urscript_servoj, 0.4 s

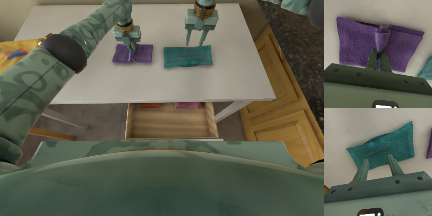R joints 104 18 -111 63 -103 88 -160, 614 -143 895, 1 0 -100, 6 100 0, 50. L joints 78 5 -59 32 84 -101 50, 657 154 810, 3 0 -100, -6 -100 0, 10. Torso joints 283. Base. Head 0 69. Camera 145 0 1292, 36 0 -93, 0 -100 0
servoj([1.8132, 0.3091, -1.9344, 1.0942, -1.8062, 1.5424, -2.7911]) # right
rq_move(139) # right
servoj([1.3529, 0.0819, -1.0222, 0.5588, 1.4740, -1.7583, 0.8785]) # left
rq_move(233) # left
set_torso([0.283])
set_base([0.000, 0.000, 0.0000])
set_head([0.0016, 1.2002])

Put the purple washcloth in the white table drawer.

servoj([1.3909, 0.1653, -0.9680, 0.7858, 1.6046, -2.0180, 1.0916]) # left
rq_move(243) # left
set_base([0.000, 0.000, 0.0005])
